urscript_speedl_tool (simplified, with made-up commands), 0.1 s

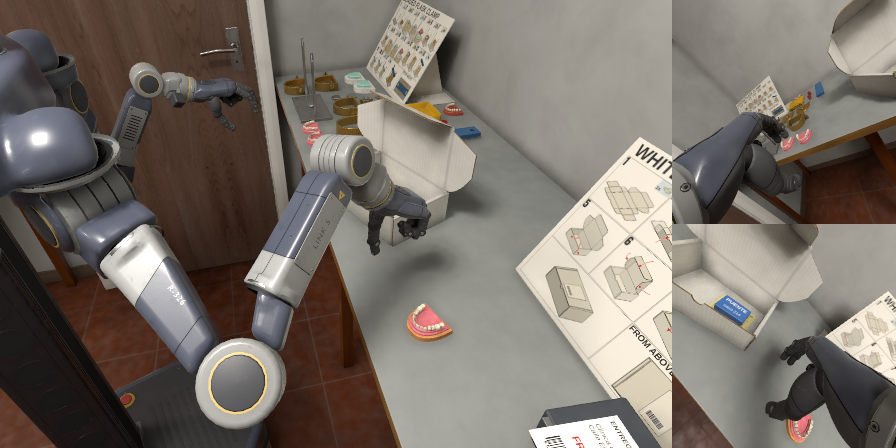R 88 497 580, 0 100 1, 85 -1 53, 68, tips 15 5 125, 23 89 125, 6 88 125, -10 40 66, -22 39 60. L -255 464 1036, 42 88 22, -78 47 -41, 60, tips 15 -10 124, 24 -84 125, 6 -85 125, -10 -40 66, -21 -39 59. Base. Camera 598, -2 62 78, 100 3 0

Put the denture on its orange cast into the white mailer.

right: speedl(in_tool([-0.223, -0.047, 0.035, 0.00, 0.03, 0.08]), a=5)
right: rq_move(65)
right: set_thumb([0.000, 0.000, 0.000])
right: set_index([0.000, 0.000, 0.000])
right: set_middle([0.000, 0.015, 0.000])
right: set_ring([0.000, 0.000, 0.000])
right: set_little([0.000, 0.000, 0.000])
left: speedl(in_tool([0.000, 0.000, 0.000, 0.00, 0.00, 0.00]), a=5)
left: rq_move(96)
left: set_thumb([0.000, 0.000, 0.000])
left: set_index([0.000, 0.000, 0.000])
left: set_middle([0.000, 0.000, 0.000])
left: set_ring([0.000, 0.000, 0.000])
left: set_little([0.000, 0.000, 0.000])
set_base([0.000, 0.000, 0.00])
